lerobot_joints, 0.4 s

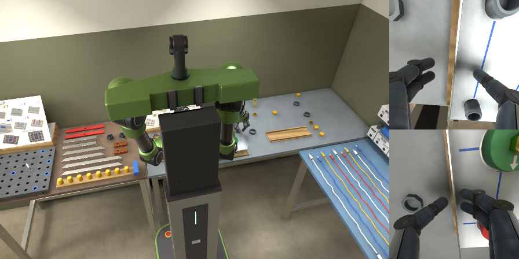R joints 25 -1 104 -36 -84 -117, 426 -450 81, 2 0 -100, 1 100 0, 18, tips 0 -18 145, 12 17 147, -12 17 146. L joints -39 11 90 31 -76 128, 428 -133 82, -1 1 -100, -1 -100 -1, 58, tips 0 38 145, 12 -37 147, -12 -37 147. Torso joints 718. Base. Camera -907 151 1423, 72 -15 -68, -23 -97 -2
{"right_j1.pos": 24.9, "right_j2.pos": -0.7, "right_j3.pos": 103.9, "right_j4.pos": -35.5, "right_j5.pos": -84.4, "right_j6.pos": -116.6, "right_grip.pos": 14, "right_thumb_x.pos": 0.0, "right_thumb_y.pos": -17.9, "right_thumb_z.pos": 145.3, "right_index_x.pos": 11.5, "right_index_y.pos": 16.7, "right_index_z.pos": 146.5, "right_middle_x.pos": -11.5, "right_middle_y.pos": 16.8, "right_middle_z.pos": 146.0, "left_j1.pos": -39.1, "left_j2.pos": 10.6, "left_j3.pos": 90.5, "left_j4.pos": 31.1, "left_j5.pos": -76.3, "left_j6.pos": 127.7, "left_grip.pos": 46, "left_thumb_x.pos": 0.0, "left_thumb_y.pos": 38.2, "left_thumb_z.pos": 145.2, "left_index_x.pos": 11.5, "left_index_y.pos": -37.3, "left_index_z.pos": 146.7, "left_middle_x.pos": -11.5, "left_middle_y.pos": -37.2, "left_middle_z.pos": 146.7, "t1.pos": 717.7, "forward.pos": 0.0, "left.pos": 0.0, "turn_left.pos": 0.0}

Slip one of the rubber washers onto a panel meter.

{"right_j1.pos": 24.2, "right_j2.pos": -5.2, "right_j3.pos": 113.2, "right_j4.pos": -41.7, "right_j5.pos": -91.3, "right_j6.pos": -94.8, "right_grip.pos": 14, "right_thumb_x.pos": 0.0, "right_thumb_y.pos": -17.7, "right_thumb_z.pos": 145.3, "right_index_x.pos": 11.5, "right_index_y.pos": 17.3, "right_index_z.pos": 146.4, "right_middle_x.pos": -11.5, "right_middle_y.pos": 16.6, "right_middle_z.pos": 146.0, "left_j1.pos": -30.6, "left_j2.pos": 10.4, "left_j3.pos": 97.0, "left_j4.pos": 33.4, "left_j5.pos": -85.7, "left_j6.pos": 125.0, "left_grip.pos": 47, "left_thumb_x.pos": 0.0, "left_thumb_y.pos": 38.6, "left_thumb_z.pos": 145.0, "left_index_x.pos": 11.5, "left_index_y.pos": -37.3, "left_index_z.pos": 146.2, "left_middle_x.pos": -11.5, "left_middle_y.pos": -37.1, "left_middle_z.pos": 146.2, "t1.pos": 717.7, "forward.pos": 0.0, "left.pos": 0.1, "turn_left.pos": 0.0}
